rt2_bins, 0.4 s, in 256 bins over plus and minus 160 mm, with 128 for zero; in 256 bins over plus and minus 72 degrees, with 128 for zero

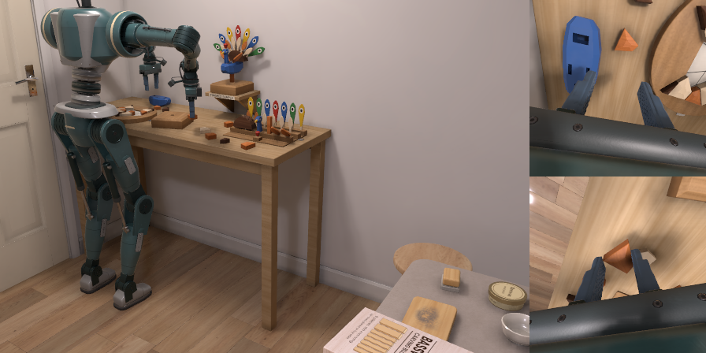R 231 -365 94, -1 0 -100, 75 66 0, 36. L 488 138 112, -1 0 -100, -100 3 1, 56. Base. Camera -1414 -1844 643, 78 52 -36, 56 -83 0

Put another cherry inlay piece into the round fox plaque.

0 139 212 128 128 128 178 178 147 144 113 128 128 109 125 128 128 128
